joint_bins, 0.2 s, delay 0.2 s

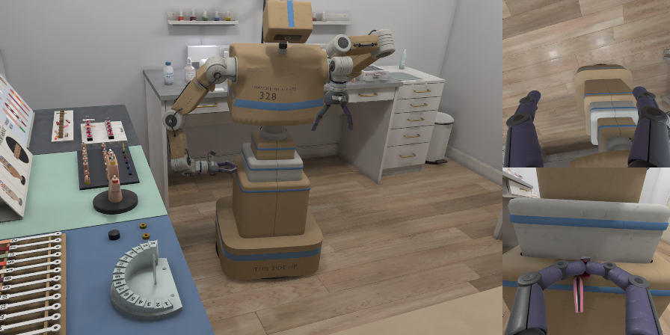R joints -5 42 -58 62 -57 59 45, 3 -167 501, -4 100 -5, 100 4 0, 0, tips 0 -9 130, 0 6 131. L joints 132 14 -100 99 -84 33 -96, 385 136 846, 0 0 -100, 0 -100 0, 126, tips 0 75 146, 0 -74 147. Torso joints 273. Base. Camera 1880 -472 1412, -89 18 -43, 17 98 5

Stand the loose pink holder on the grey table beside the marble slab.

123 131 135 135 128 124 130 0 128 128 128 128 128 128 128 128 128 128 128 128 128 255 128 128 128 128 128 128 128 128 128 128
